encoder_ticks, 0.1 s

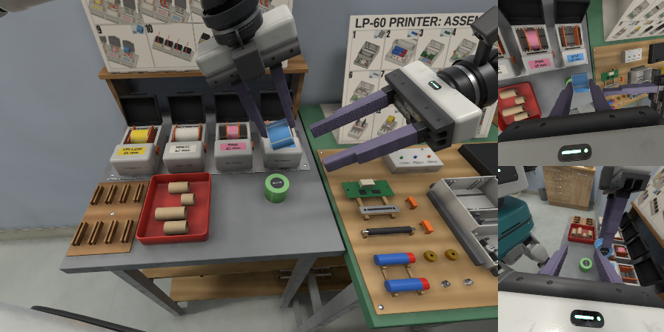R joints 85 48 -79 95 -39 69 -67, 430 -44 179, -24 83 -50, 96 28 0, 66. L joints 109 33 -92 99 108 -74 83, 478 38 170, 14 -34 -93, 25 -90 37, 40. Torso joints 284. Base. Head 12 49. Camera 147 16 428, 65 14 -75, 21 -98 0
3015,2596,1151,3126,1601,2831,1283,66,3288,2422,1004,3175,3271,1203,2990,40,284,0,0,2048,2187,2601

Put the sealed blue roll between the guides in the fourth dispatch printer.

3014,2595,1150,3125,1601,2831,1283,66,3274,2333,976,3032,3230,1164,2934,29,284,0,0,2048,2187,2601
